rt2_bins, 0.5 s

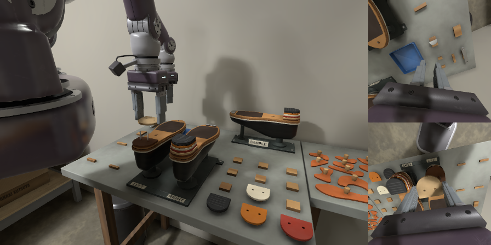R 297 28 205, -1 1 -100, -52 85 1, 61. L 496 304 178, 0 0 -100, 5 100 0, 24. Base. Camera 107 -452 359, 50 80 -32, 85 -53 -1

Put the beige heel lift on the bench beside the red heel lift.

0 188 60 129 128 128 128 116 128 128 128 128 128 128 191 128 128 128
